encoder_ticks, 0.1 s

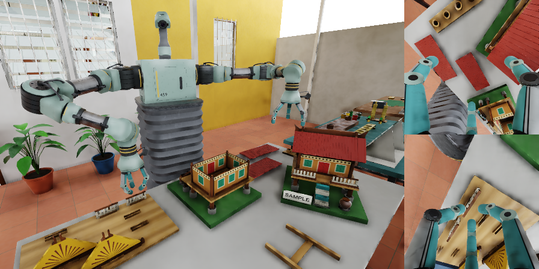R joints 85 53 -119 123 -134 76 -138, 368 -258 81, 0 0 -100, 98 22 0, 29, tips 0 -23 147, 19 11 147, -19 11 147. L joints 90 80 -87 102 -127 114 -4, 406 498 262, 0 0 -100, 98 21 0, 134, tips 0 75 147, 65 -38 147, -65 -37 147. Torso joints 437. Base. Camera 1090 -295 530, -86 40 -33, 43 90 -2
3012,2652,699,3450,528,2918,474,29,0,-23,147,19,11,147,-19,11,147,3074,2959,1061,3206,600,3346,2002,134,0,75,147,65,-38,147,-65,-37,147,437,0,0,2048

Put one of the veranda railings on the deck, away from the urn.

3008,2651,699,3449,524,2916,478,29,0,-23,147,20,11,147,-19,11,147,3074,2960,1061,3207,600,3346,2003,134,0,75,147,65,-38,147,-65,-37,147,437,0,0,2048
